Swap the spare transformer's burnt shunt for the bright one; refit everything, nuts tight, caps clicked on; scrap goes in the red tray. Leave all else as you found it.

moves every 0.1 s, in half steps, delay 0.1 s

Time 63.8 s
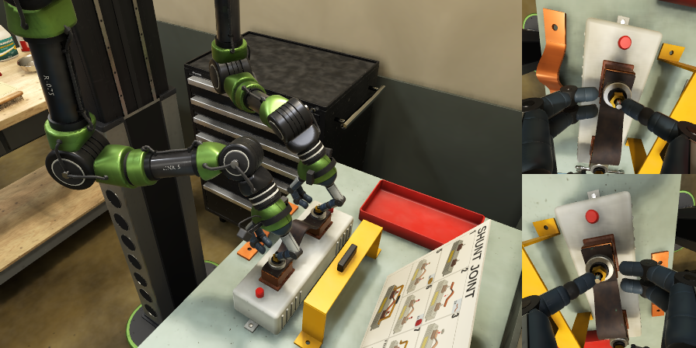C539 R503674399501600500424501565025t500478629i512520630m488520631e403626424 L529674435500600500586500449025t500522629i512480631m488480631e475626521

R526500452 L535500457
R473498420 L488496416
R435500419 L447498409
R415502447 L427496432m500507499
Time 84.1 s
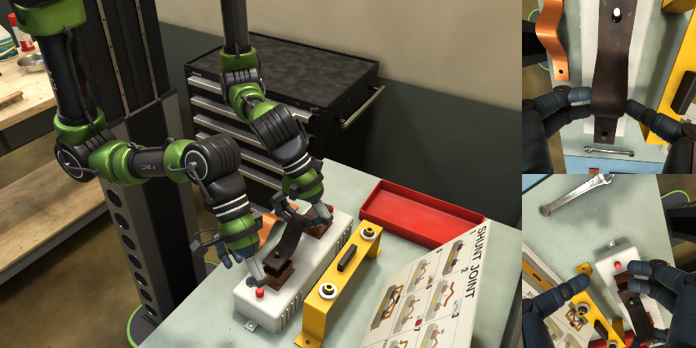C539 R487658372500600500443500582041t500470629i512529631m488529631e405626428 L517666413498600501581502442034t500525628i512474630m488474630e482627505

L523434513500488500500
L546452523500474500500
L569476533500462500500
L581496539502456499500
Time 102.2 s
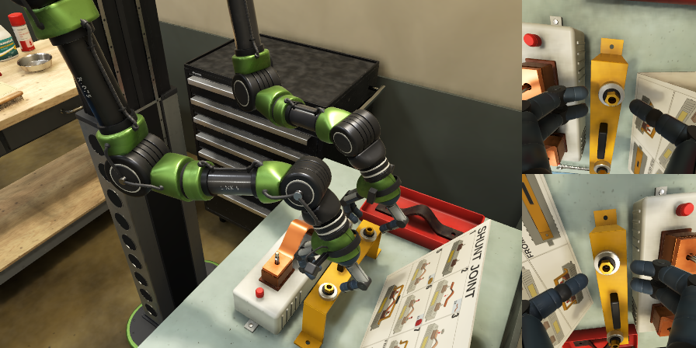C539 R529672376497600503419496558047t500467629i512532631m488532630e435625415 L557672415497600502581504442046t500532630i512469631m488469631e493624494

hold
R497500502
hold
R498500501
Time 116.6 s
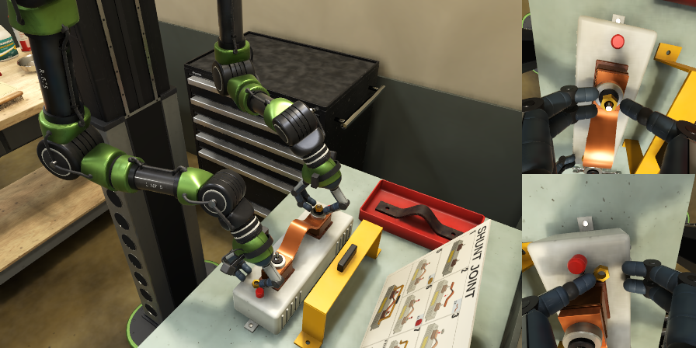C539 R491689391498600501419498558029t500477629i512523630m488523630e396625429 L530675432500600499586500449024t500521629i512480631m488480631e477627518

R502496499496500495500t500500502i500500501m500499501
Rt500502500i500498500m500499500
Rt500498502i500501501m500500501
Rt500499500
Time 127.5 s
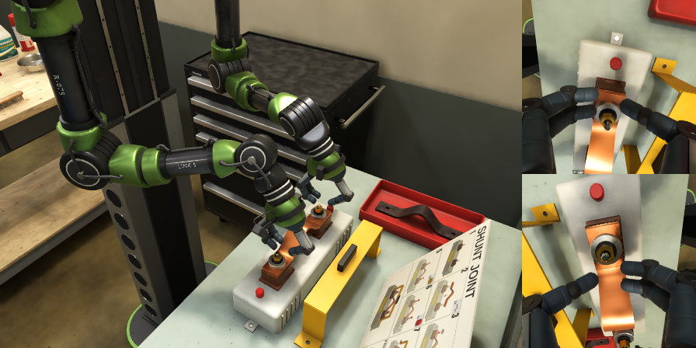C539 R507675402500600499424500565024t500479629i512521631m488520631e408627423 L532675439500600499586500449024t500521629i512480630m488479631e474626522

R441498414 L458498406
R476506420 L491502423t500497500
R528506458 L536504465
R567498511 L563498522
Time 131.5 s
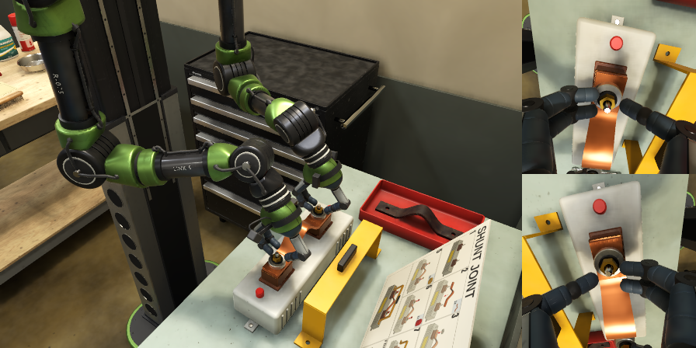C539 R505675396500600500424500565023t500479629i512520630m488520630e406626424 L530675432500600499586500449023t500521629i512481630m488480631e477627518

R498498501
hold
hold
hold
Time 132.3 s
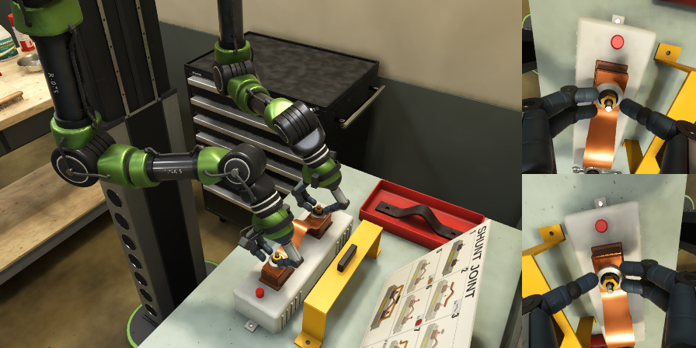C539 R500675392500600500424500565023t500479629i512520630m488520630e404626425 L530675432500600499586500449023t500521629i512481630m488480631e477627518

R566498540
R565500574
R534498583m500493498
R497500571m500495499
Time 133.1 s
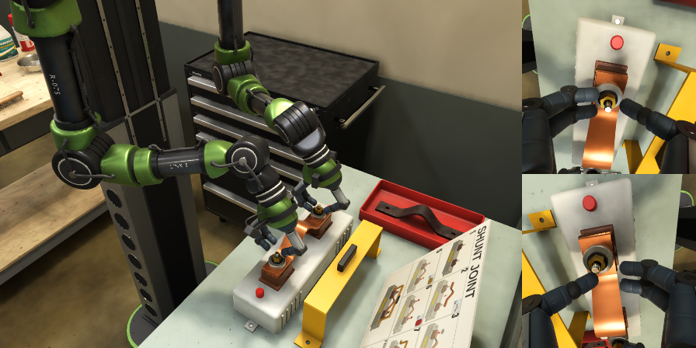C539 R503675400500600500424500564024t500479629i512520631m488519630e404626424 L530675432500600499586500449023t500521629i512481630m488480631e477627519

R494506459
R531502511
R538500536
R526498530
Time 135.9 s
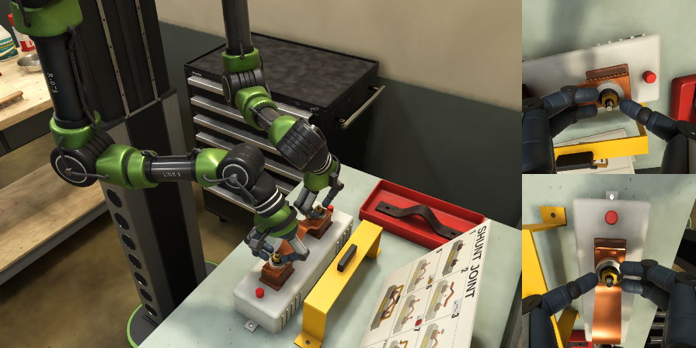C539 R503675395500600500412501547024t500479629i512520631m488520630e404626425 L530675432501600500579500562023t500521629i512481630m488480631e484626501

hold
Rt500504500i500496500m500496500 Lt500496500i500504500m500504500
Rt500505500i500495500m500495500 Lt500495500m500505500
Rt500505500i500495500 Lt500495500i500504501m500505500
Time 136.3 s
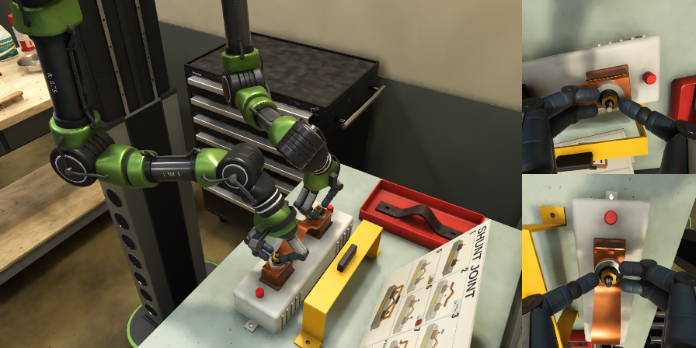C539 R503675395500600500412501547020t500481629i512518631m488519630e404626425 L530675432500600500578500562020t500519629i512482630m488482631e484626501

Rt500505500i500495500m500495500 Lt500495500i500504500m500505500
Rt500505500i500495500m500495500 Lt500501500i500505500m500505500
Rt500499500i500495500m500495500 Lt500501500i500505500m500505500
R497500502i500495500m500501500 Li500505500m500505500
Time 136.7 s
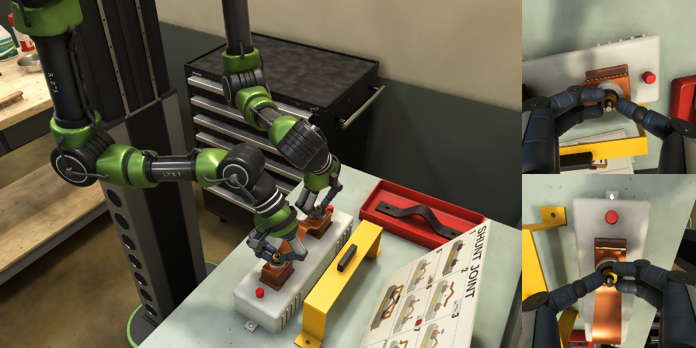C539 R504675395500600500412501547010t500486630i512512631m488514631e404626425 L530675432500600500578500562012t500516630i512487631m488488631e484626501

Ri500495500 Li500499500m500505500
Ri500495500m500501500 Lm500505500
Rt500501500i500500499m500499500 Lt500499499i500501499m500501499
Rt500508495i500496497m500494497 Lt500492495i500507497m500505496
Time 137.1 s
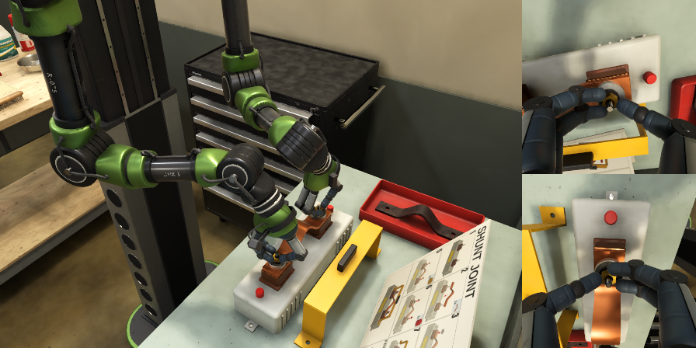C539 R503676395500600500412501547010t500484630i512507631m488514631e404626425 L530675432500600500579500562010t500517630i512488631m488492631e484626501

Rt500513492i500493495m500490495 Lt500486491i500512494m500509493
R501500502 L501500504
R509506498t500507497m500490495 L507506509t500489494i500512494m500510494
R514512495501502502500t500508496i500497499m500488494 L513512513500502500500t500492497i500513493
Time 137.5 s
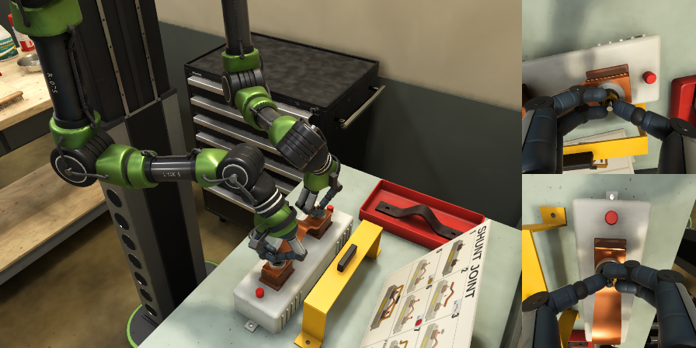C539 R504675395500600500412501547002t500489626i512502627m488514630e404626425 L530675432500600500579500562004t500512626i512489631m488492631e484626501

R512512493500516500500t500508496i500499500m500486493 L515514513500518500500i500513492m500511493
R509512493500534500500t500507497i500497499m500484492 L516514511503536500500i500515491m500512492
R507512492498548501500 L515514509503550500500t500491495i500514493m500512493
R507512492498554501500m500482491 L515514506503556500500t500491494i500515492
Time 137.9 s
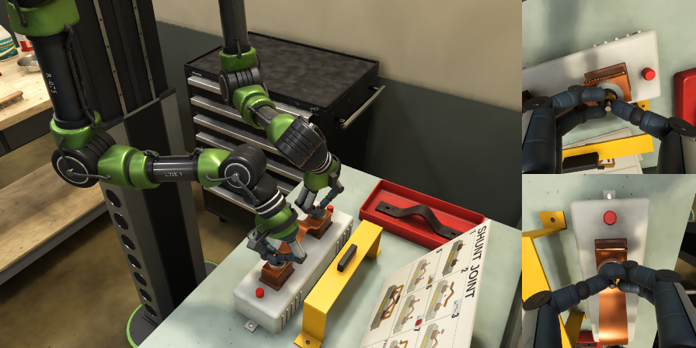C539 R504676394501600500417501556000t500492625i512500626m488517631e406626424 L530675432500600500586500552004t500510626i512487631m488491631e484626502

R507512492500556500500t500508495i500497498m500483492 L514514505500556500500
R505512494500558500500 L515514503500556500500t500490494
R505512494501558502500 L515514503500558500500i500516491m500514492
R505510494500558503500t500509495i500496498m500480491 L516514501502558499500
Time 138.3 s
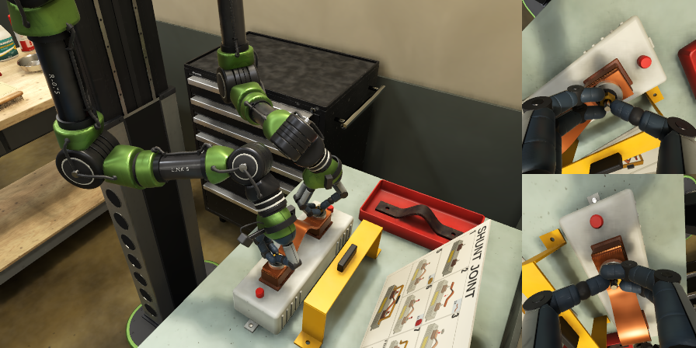C539 R503676394501600500439500579000t500492624i512500626m488519632e409627423 L530675432500600499598500521005t500510625i512486631m488490630e482627507

R505510494498558501500 L516512501502558499500t500490493i500518491m500515492
R505510494498558501500 L514512499502558499500
R505508494498558501500t500510494i500495497m500479490 L516512498500558500500t500489492i500518490m500516491
R507508492500558503500 L515512496500558500500
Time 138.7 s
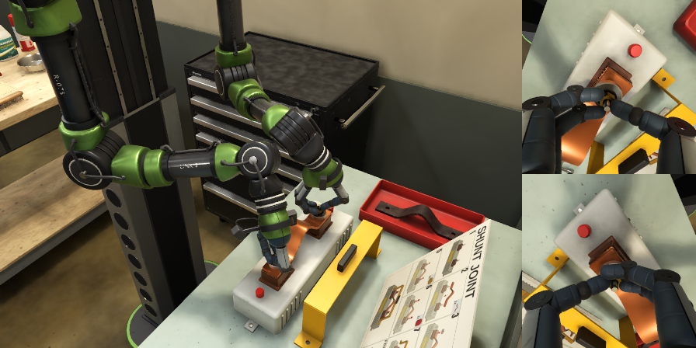C539 R503676394501600500468500595000t500493624i512499626m488518631e412627423 L530675432500600500599500487005t500510625i512486631m488490630e480627512

R507508492498558501500t500510493i500494497m500478491 L514512495500556500500
R508508491498558501500 L514512495499556498500
R508508491500558500500 L512512493499558498500
R508508491501558502500 L512512493499558498500
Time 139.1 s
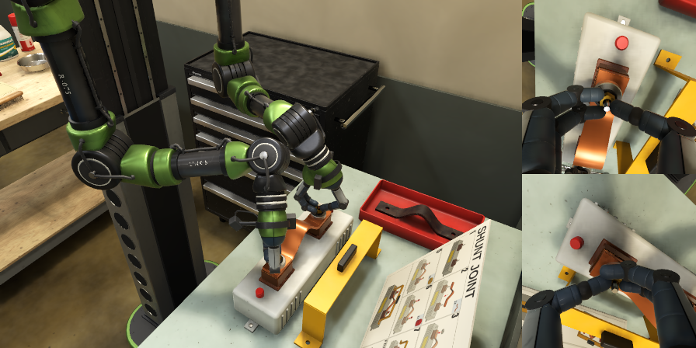C539 R502676394501600500499500600000t500494624i512499626m488519631e417627422 L530676431500600500590500456005t500510625i512486631m488490630e478627515

R508508491501558502500 L513512490500558500500
R509508488498556501500 L513512490500554500500
R510508487498542501500 L513512490500540500500
hold
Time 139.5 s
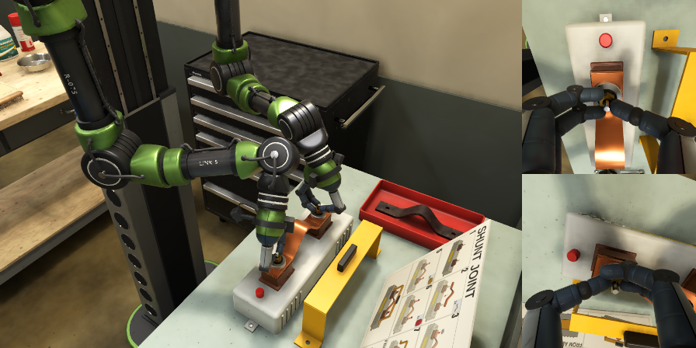C539 R501676395500600500529500596000t500494624i512499626m488519631e421627421 L530676431500600500571500429005t500510625i512486631m488490630e477627517

hold
hold
hold
R515506493 L506508498
R518502501t500507495i500496497m500483493 L501506504t500492495i500515493m500512494
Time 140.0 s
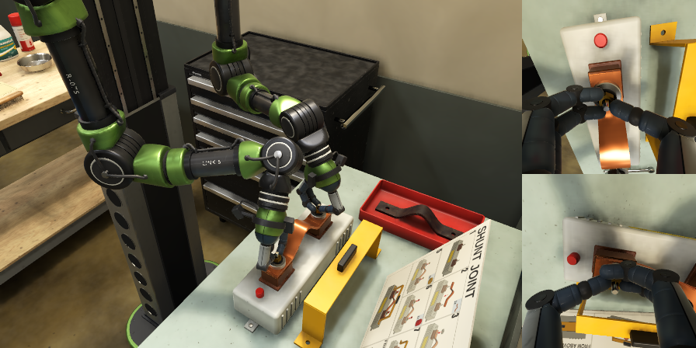C539 R501676395500600500535500594000t500494624i512499626m488519631e423627421 L530676431500600499567500425005t500509625i512485631m488490630e477627518

R518502501t500503498i500498499m500494498 L499506506t500497498i500505498m500504498
Rt500500499i500501500m500501500 Lt500500499i500499500m500499500
Rt500499500i500502500m500503501 L500506503t500501500i500497500m500497500
Rt500497500i500503500m500505501 Lt500503500i500495500m500495500
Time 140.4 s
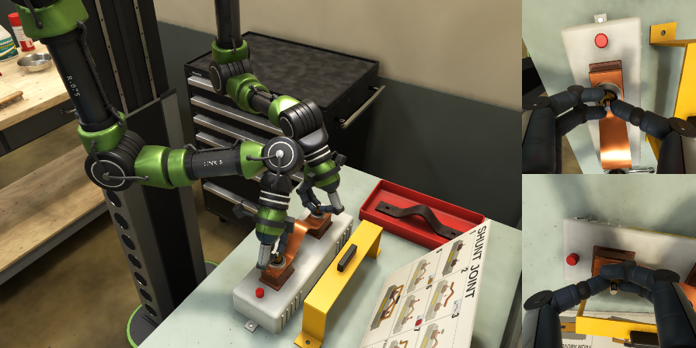C539 R501676395499600499536501593000t500493624i512499626m488517630e423627421 L530676431500600499566499425005t500511625i512486631m488491630e476627519

Rt500496500i500504500m500506501 Lt500504501i500495500m500494500
Rt500491503i500516503m500511502 Lt500509503i500495499m500490500
Rt500490504i500516504m500513502 Lt500511505m500493501
Rt500492504i500513503m500514502 Lt500511505i500499500
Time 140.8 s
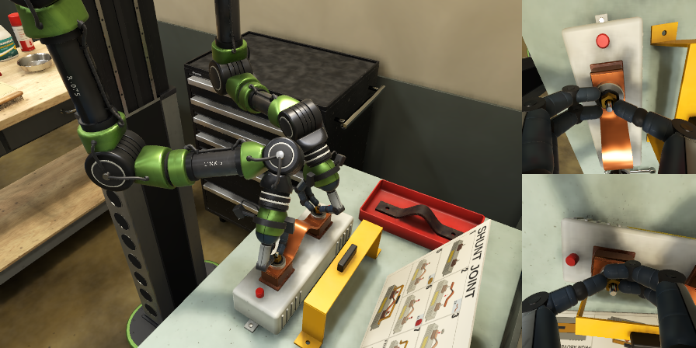C539 R501677395499600499536501593007t500488625i512506627m488518629e423627421 L529676432500600500566500425015t500515625i512481631m488484630e475627520

R516498501502502499500i500507502m500514503 Lt500504502
R504500502m500500501 L501500502t500499500
R497494502t500499501i500502501m500493500 L497494502
R494490502m500490499 L494490502t500498500
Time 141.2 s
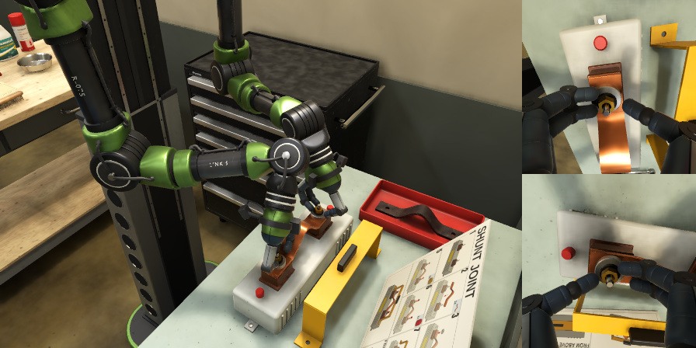C539 R504677395500600500536500593028t500480629i512519630m488531631e425627421 L531677432500600500566500425026t500523630i512480631m488480631e475626520

Rm500492499 L496490501
R497496500
hold
hold
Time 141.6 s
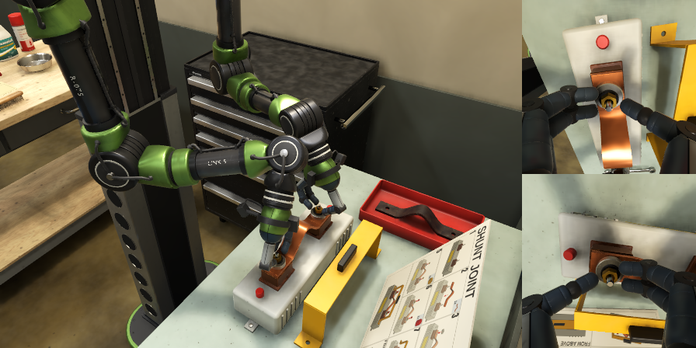C539 R503675395500600500537500593024t500479630i512520631m488521631e424627421 L530675432500600500566500425024t500521629i512480631m488480631e475626520

hold
hold
hold
hold
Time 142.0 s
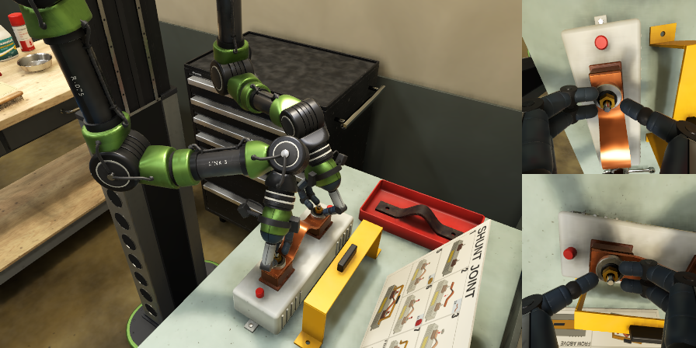C539 R504675395500600500537500593023t500479630i512520631m488520631e424627421 L530675432500600500566500425024t500521629i512480631m488480631e475626520

R497498502 L496500501
hold
hold
hold
R497482502
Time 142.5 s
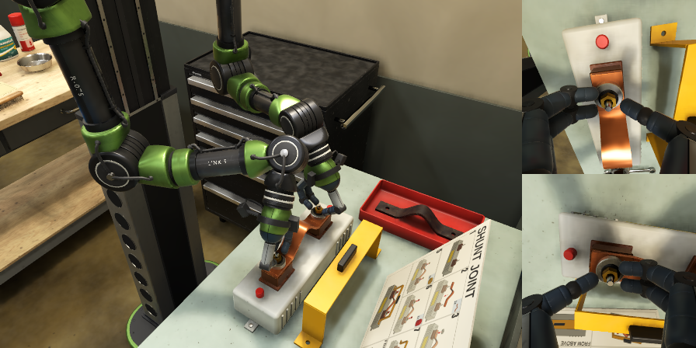C539 R503675395500600500537500593023t500479630i512520631m488520631e424627421 L530675432500600500566500425024t500521629i512480631m488480631e475626520

R496464501
R492452493500492500500
R489452486500482500500
R482462476500470500500
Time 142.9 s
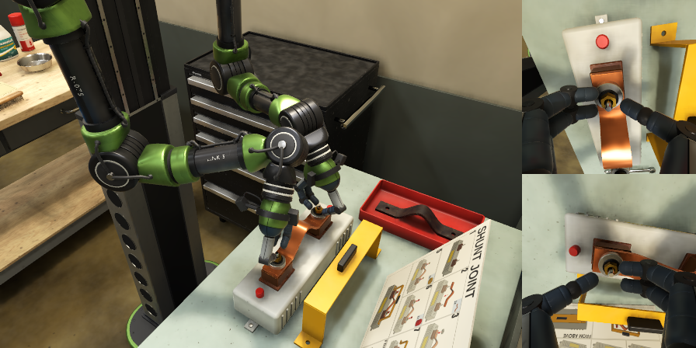C539 R503670395500600500534500594023t500479630i512520631m488520631e424627421 L530675432500600500566500425024t500521629i512480631m488480631e475626520

R475472468500462500500
R470480465498456501500
R471484462498454501500
R472484464499454498500
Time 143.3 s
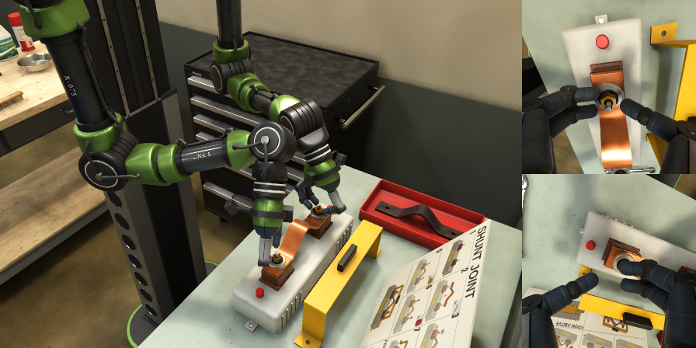C539 R499665389500600500513500599023t500479630i512520631m488520631e419627421 L530675432500600500566500425024t500521629i512480631m488480631e475626520

R472484464499456498500
R472486464499456498500
R472486464499456498500
R473486465500456500500
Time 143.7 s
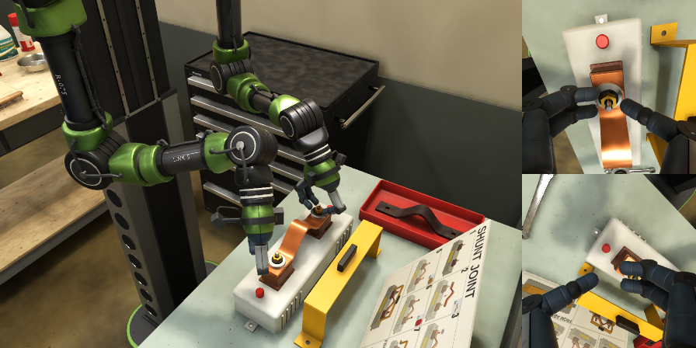C539 R494662383500600500486500599023t500479630i512520631m488520631e412627423 L530675432500600500566500425024t500521629i512480631m488480631e475626520

R473484465500456500500
R472484464497456500500
R472484464499456498500
R474486467499458498500
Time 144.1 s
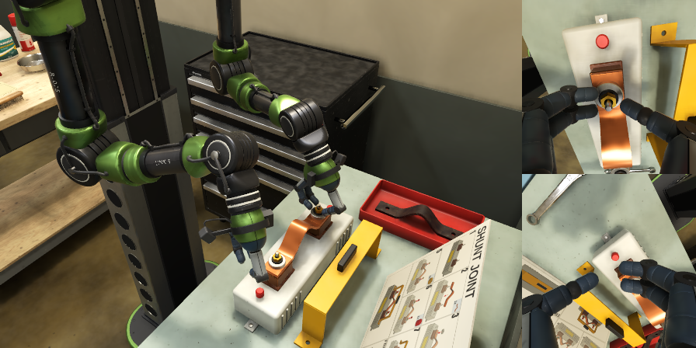C539 R490660376500600500460500592023t500479630i512520631m488520631e407626425 L530675432500600500566500425024t500521629i512480631m488480631e475626520

R479488473500466500500
R485492484498478501500
hold
R496498498499496498500
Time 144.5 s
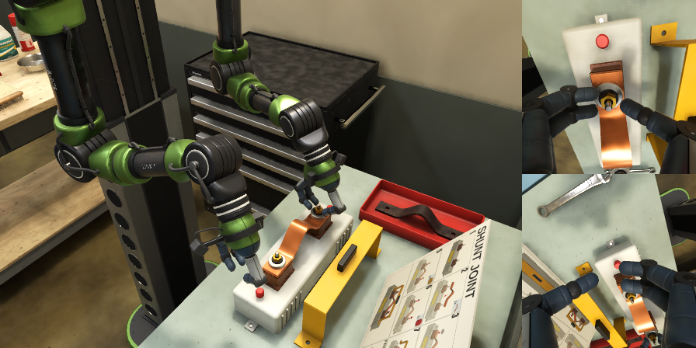C539 R487658372500600500444500583023t500479630i512520631m488520631e405626428 L530675432500600500566500425024t500521629i512480631m488480631e475626520

hold
hold
R500498503500500500500
hold
hold
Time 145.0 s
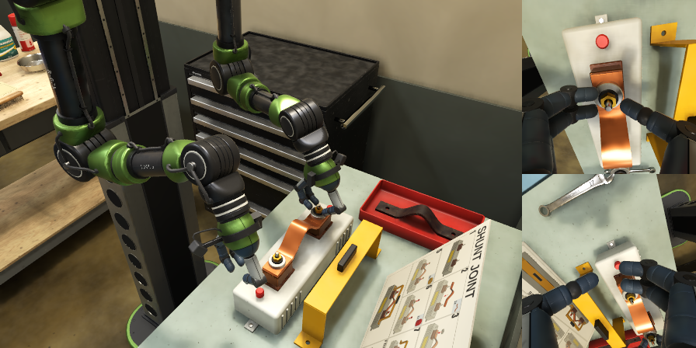C539 R487658372501600500443501582023t500479630i512520631m488520631e405626428 L530675432500600500566500425024t500521629i512480631m488480631e475626520

R498500501 L498498501500478500500
L498498501500438500500
L498498501500400500500
L500498500500380500500
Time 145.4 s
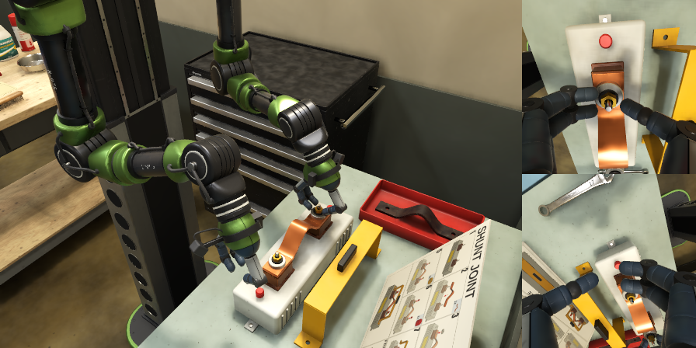C539 R487658372500600500443500582023t500479630i512520631m488520631e405626428 L530675432499600500575500434024t500521629i512480631m488480631e476627519

L500498500500372497500
L500498500500370497500
L500498500502370499500
L498498501502372499500
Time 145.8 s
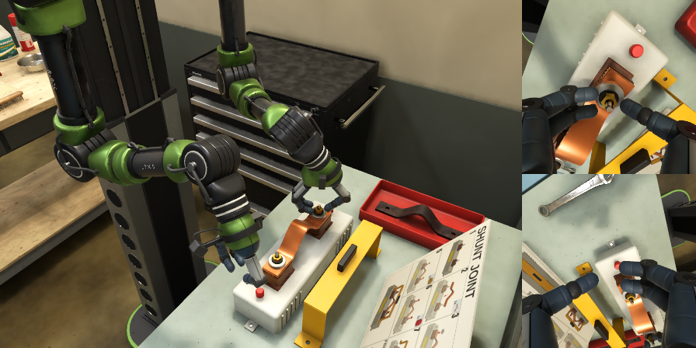C539 R487658372500600500443500582023t500479630i512520631m488520631e405626428 L530675432500600499600500500024t500521629i512480631m488480631e480627512

L498498501502394499500
L498500501502434499500
hold
hold
